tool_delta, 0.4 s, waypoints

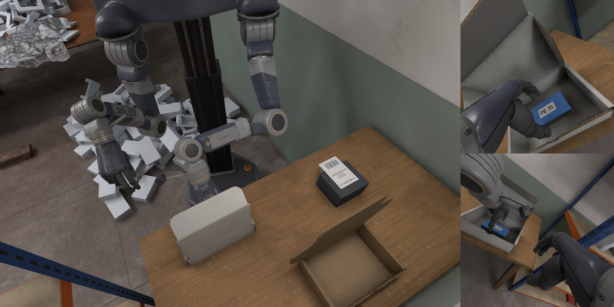R -348 610 381, 15 98 -13, 37 -17 -91, 46, tips 15 16 124, 23 77 125, 6 78 125, -10 40 66, -21 39 59. L -122 722 303, 1 100 -3, -45 3 89, 74, tips 15 -1 125, 24 -90 126, 7 -89 126, -10 -40 64, -21 -39 58. Base. Camera 1643, -6 79 61, 100 8 0

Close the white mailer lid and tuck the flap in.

R499500500500500500501t500500500i500500500m500500499r500500499l501500499 L431557461506500501507t500502499i500495500m500495500r500500501l500500501 B500500500
